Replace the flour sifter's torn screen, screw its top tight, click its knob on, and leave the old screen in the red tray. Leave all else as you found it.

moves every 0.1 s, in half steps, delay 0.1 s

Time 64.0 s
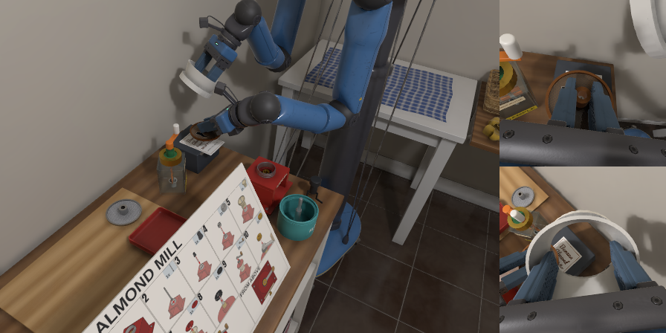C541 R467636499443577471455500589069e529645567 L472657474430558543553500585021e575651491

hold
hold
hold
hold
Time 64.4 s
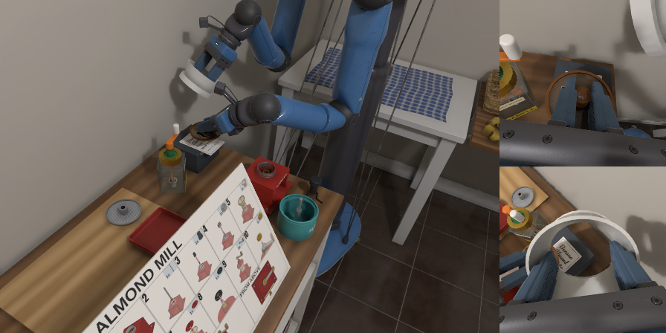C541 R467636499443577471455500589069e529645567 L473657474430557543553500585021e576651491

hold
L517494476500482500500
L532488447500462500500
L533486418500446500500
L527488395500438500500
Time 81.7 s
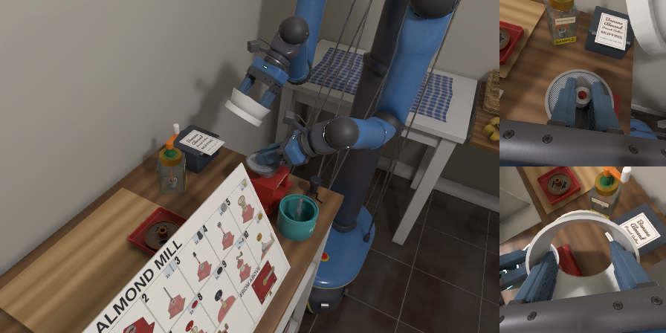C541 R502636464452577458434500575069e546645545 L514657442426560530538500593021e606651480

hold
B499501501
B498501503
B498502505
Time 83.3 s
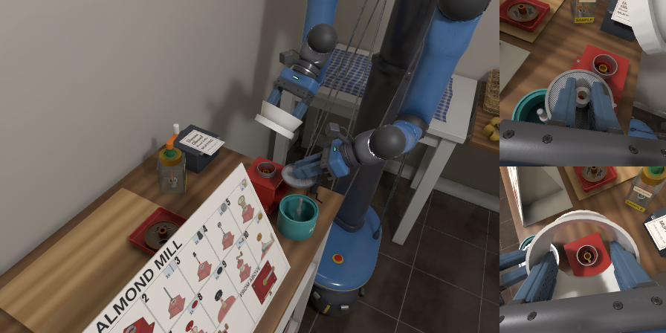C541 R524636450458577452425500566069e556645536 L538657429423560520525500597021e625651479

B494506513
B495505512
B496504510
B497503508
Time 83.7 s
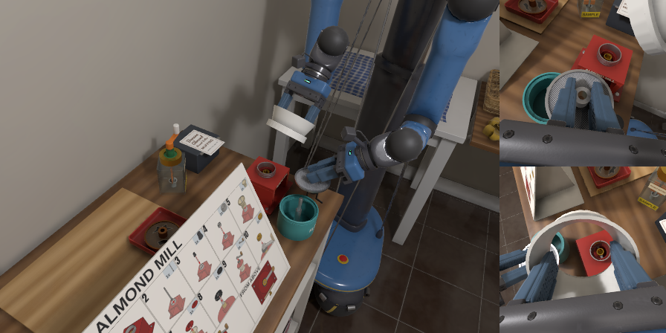C541 R531636446460577450423500563069e559645534 L546657426422560517522500598021e630651479

B497503506
B498502504
hold
hold
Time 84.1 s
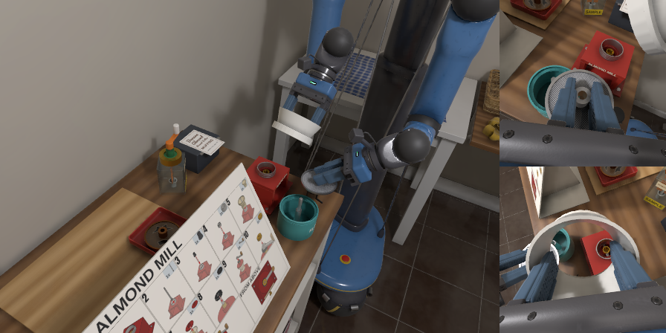C541 R533636445460577450422500562069e561645533 L548657425422560516520500598021e632651480

hold
hold
hold
hold
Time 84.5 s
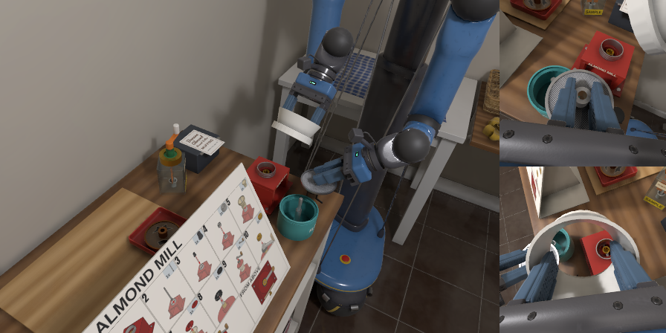C541 R532636445460577450422500562069e561645533 L548657425422560516521500598021e632651480

hold
hold
hold
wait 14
L485504487
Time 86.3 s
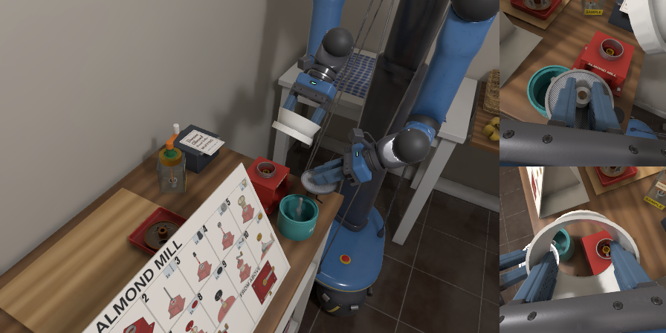C541 R533636445460577450422500562070e561645533 L548657425422560516521500598021e632651480

L470508475
L463508471
L461510468
L466510472
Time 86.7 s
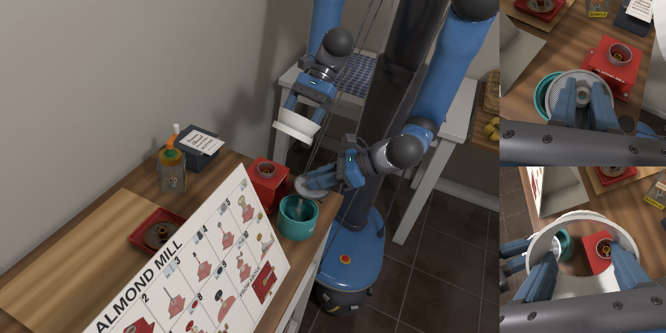C541 R533636445460577450422500562070e561645533 L541659420422560517521500598021e627650472

L475508478
L487514488
L497524497
L502534501
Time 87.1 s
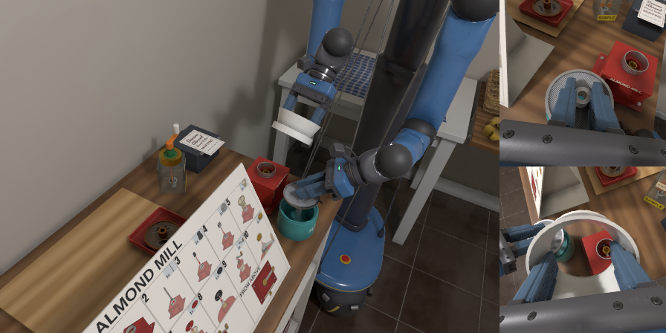C541 R533636445460577450422500562070e561645533 L536662416422560516521500598021e625650470

L502542501
L500544500
L499538502500500500521
L501522502
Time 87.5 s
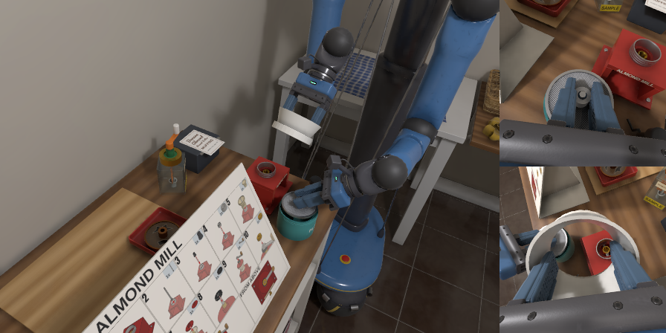C541 R533636445460577450422500562070e561645533 L536671416422560516521500598021e627650472

L502506501
hold
hold
hold
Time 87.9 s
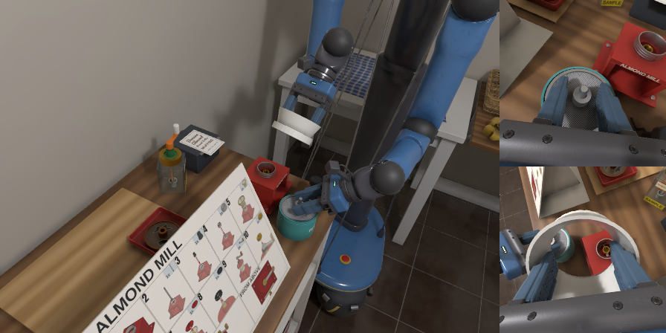C541 R533636445460577450422500562070e561645533 L537673416422560516521500598042e627650472

hold
hold
hold
hold
L500498500
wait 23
R506516479511494491500 L522482496
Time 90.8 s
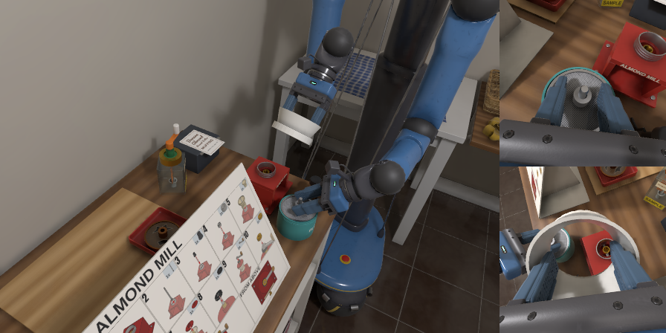C541 R533636445460577450422500562070e561645533 L537673416422560516521500598042e627650472

R511534453526488482500 L546468492499498502540
R515548432538484475500 L558480492502494507540
R518556420544482471500 L558504492503492511540
R517552426543482473500 L541534495503492513540
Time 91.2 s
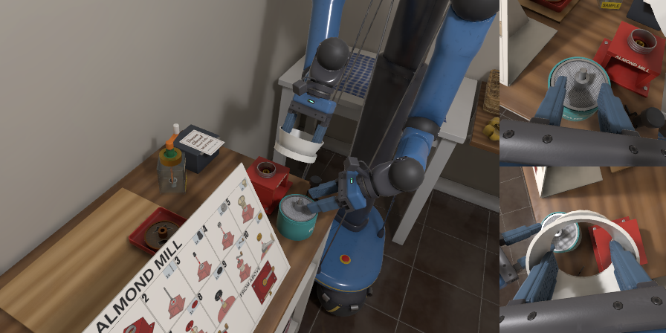C541 R536646431480593469415500553070e556637515 L548669414418556514517500599057e631651477

R513546437539484478500 L523556498501494511537
R511546445535486481500 L514562502502494507500
R509560453528488483500 L508556502501496504500
R508570465522490489500 L502544501
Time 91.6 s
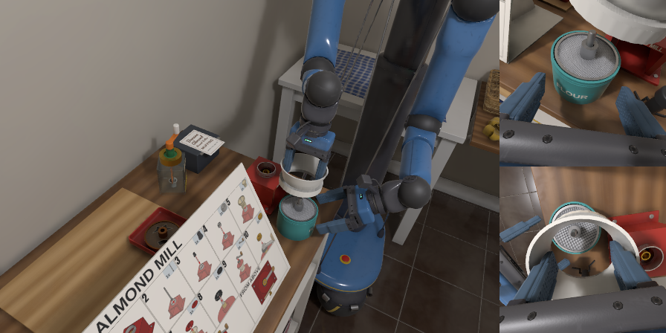C541 R538658419498600495410500543070e552622497 L552682414414551511513500599094e633651481

R505562483512496495500 L500522500499500502500
R502544494
R500522500
R499506502
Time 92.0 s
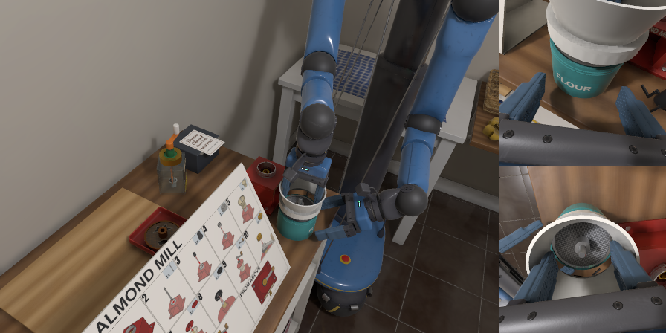C541 R539668416500600500409500541070e552618494 L552685414414550511513500599094e633651481

hold
hold
L501500498
hold
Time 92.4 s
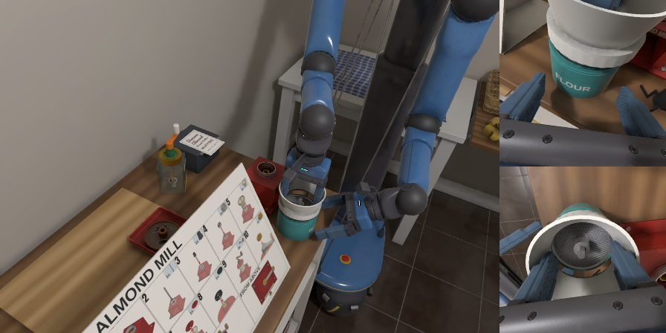C541 R539668416500600500409500541070e552619495 L552685414414550511513500599094e633651481

hold
R501498498
hold
hold
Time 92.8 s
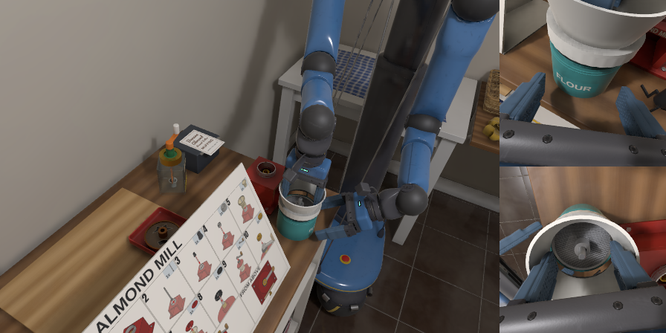C541 R539668416500600500409500541070e552618494 L552685414414550511513500599094e633651481

R500500500
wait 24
R503504505488500505500
R504508509481500509500
R502510509486500506500
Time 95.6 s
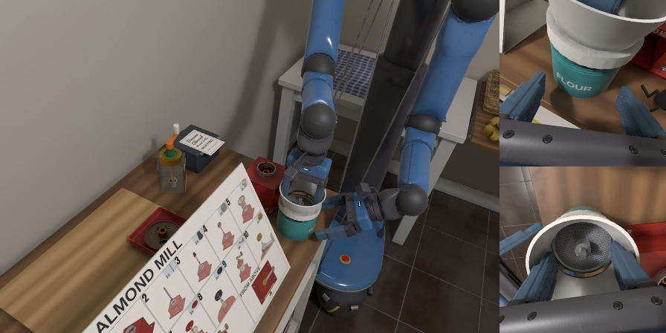C541 R539669417496600492409500541070e553624499 L552685414414550511513500599094e633651481

R500506500493500504500
R496504491
R496502486 L498502499
R495502488505500497500 L492502500
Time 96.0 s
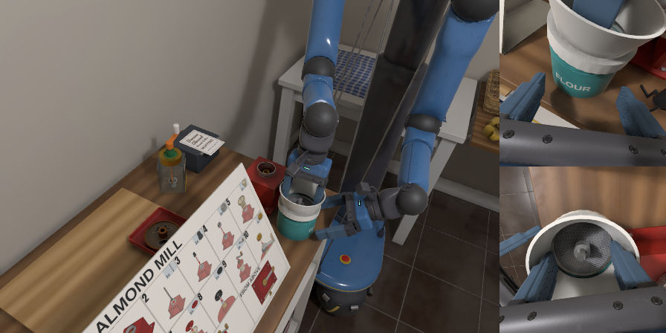C541 R539670415495599489409500541070e554624500 L552685414414550511513500599094e633651481

R496504493510500494500 L484502500
R499504498512500493500 L479502500500498500500
R498506499510500494500 L479502500
R500506500507500496500 L484502500
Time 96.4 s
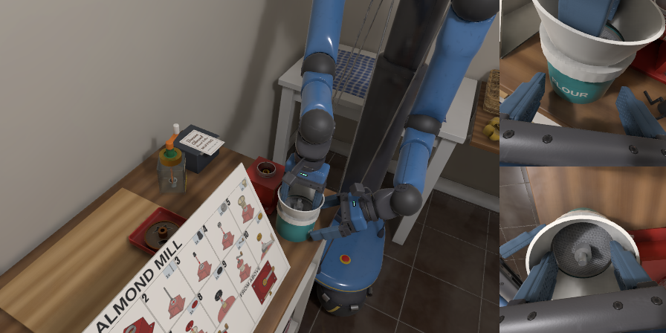C541 R538672414499600497409500541070e552619495 L548686414414550510512500599094e633651480

R501506502505500497500 L484502500
R504506501 L483500501
L483500501
R506506502 L487500503
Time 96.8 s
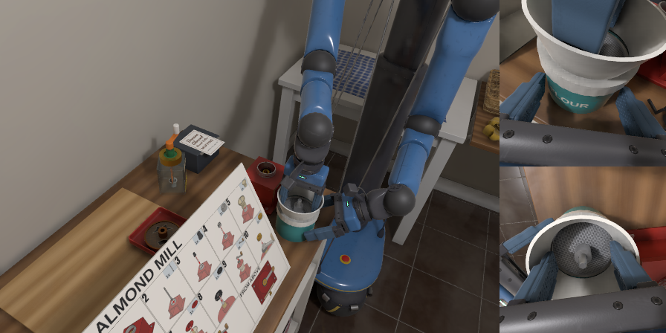C541 R538672414500600500409500542070e551617493 L544686414414550510511500599094e632651479

hold
hold
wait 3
R506506500500516500500
R506506500500536500500 L493500502
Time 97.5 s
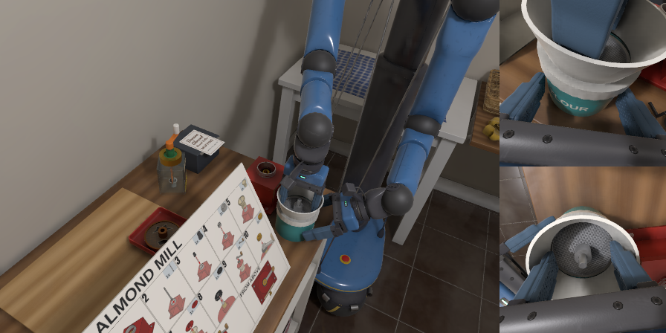C541 R538672414500600500410500544070e551617493 L544686414414550509511500599094e632651479

R506506500499554498500
R506506500499572498500
R506506500501588498500
R506506500500600500500
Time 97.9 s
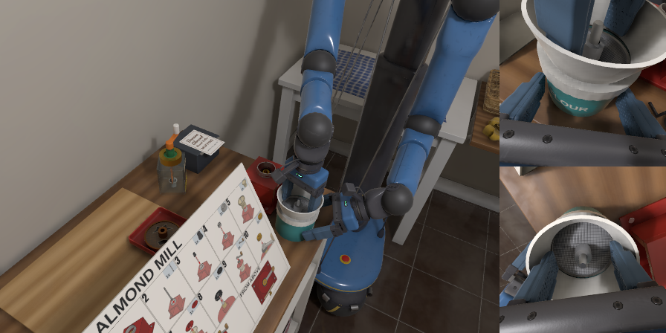C541 R538672414500600500440500580070e551617493 L544686414414550510511500599094e632651479

R506506500498604499500
R506508500499606498500
R507508498499606498500
R507506498499606498500
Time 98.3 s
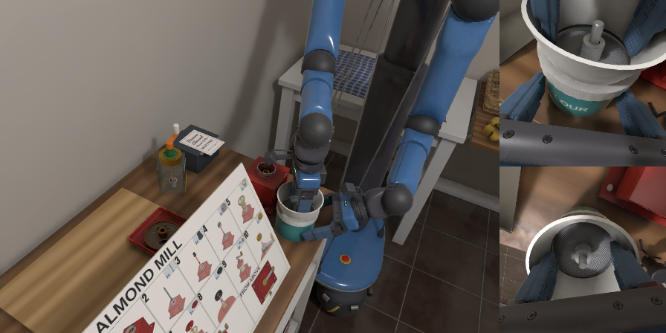C541 R538672415500600500515500599070e551617493 L544686414414550510511500599094e632651478

R507506498498604499500
R507506498498606499500
R507506498498606499500
R507508498499606498500
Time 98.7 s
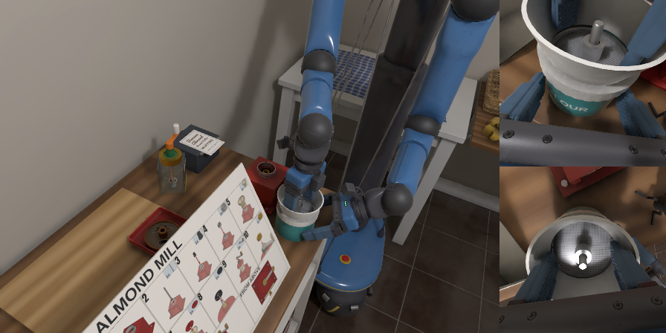C541 R538672415499600500582500558070e551617493 L544686414414550510511500599094e632651479

R504508499499606498500
R506508500498606499500
R507506498500606500500
R507506498500606500500 L496500501
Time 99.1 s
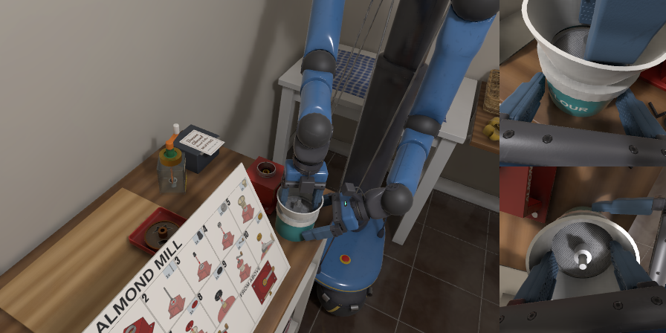C541 R538673415500600500598500480070e551617493 L544686414414550510511500599094e632651478

R506508500498604499500
R504508499498606499500
R504508499499606498500
R504508499501606498500
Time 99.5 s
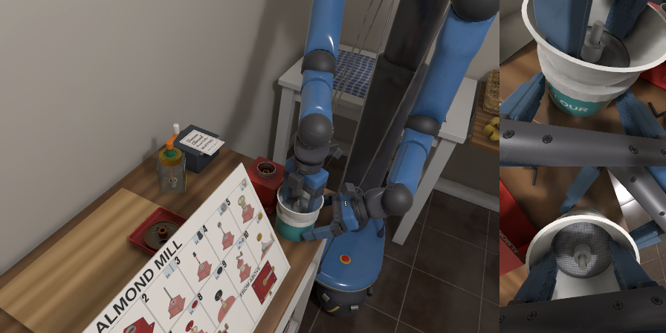C541 R538673415500600500554500416070e551617493 L544686414414550510511500599094e632651478

R506506500500606500500
R506506500500606500500
R506508500500606500500
R506508500501606498500
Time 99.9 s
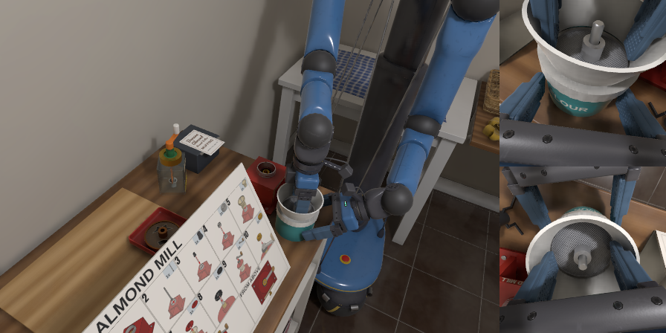C541 R538673414500600500476500403070e552617493 L544686414414550510511500599094e632651478

R506508500499606498500
R506508500500604500500
R506506500500594500500
R506506500501584498500
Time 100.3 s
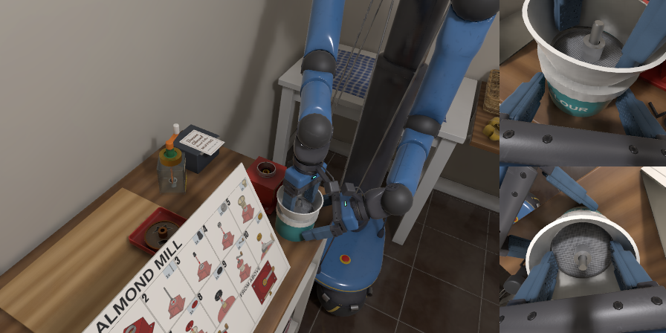C541 R538673414499600500414499449070e552617493 L544686414414550510511500599094e632651478

R504504499501566498500 L498500501
R502502501499546498490 L500500500
R502500501498524499490
R502500501500508500490
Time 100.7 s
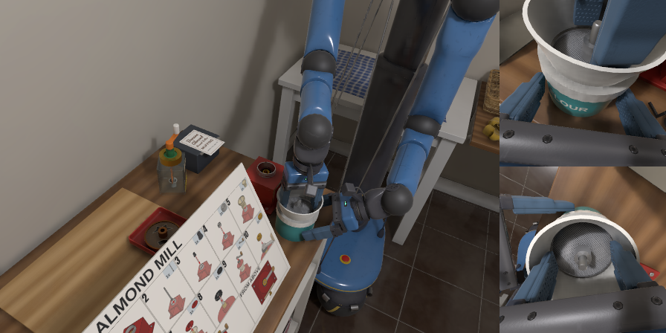C541 R538673414500600500400500490068e551617494 L544686414414550510512500599094e632651478

R502502501501502498495
R500500500500498500500
R498500499500482500500
R500500500500460500500
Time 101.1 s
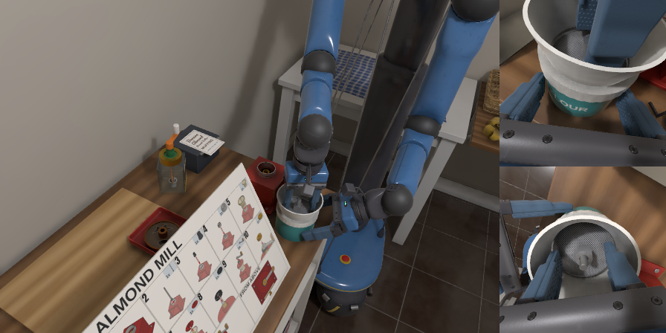C541 R538673414500600500401500489055e551617493 L544686414414550510512500599094e632651478

R500498500500436500500
R500498500500418500500
R500500500500406500500
R499500502500400500500
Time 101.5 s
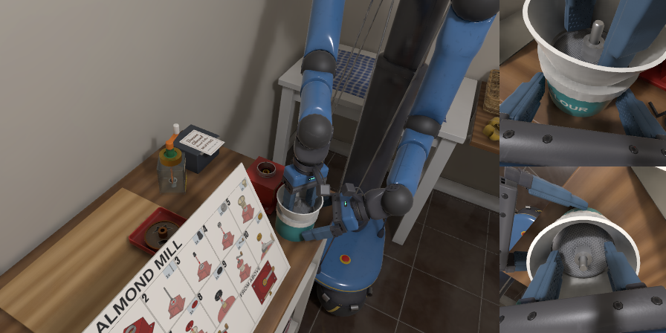C541 R538673414500600500420500440055e551617493 L544686414414550510512500599094e632651478

R499500502500400500500
R500500500500398500500
R500500500500398500500
R500498500500398500500
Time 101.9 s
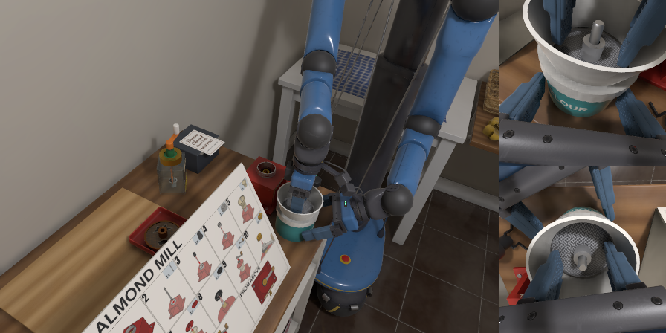C541 R538673414500600500486500401055e551617493 L544686414414550510512500599094e632651478

R500500500500398500500
R500500500500398500500
R502500501500398500500
R502498501500396500500
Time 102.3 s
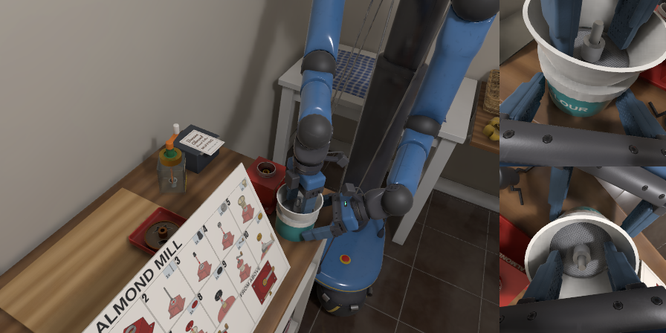C541 R538673414500600500560500420055e551617493 L544686414414550510512500599094e632651478

R499500502500396500500
R499500502500398500500
R500500500500400500500
R500498500500398500500
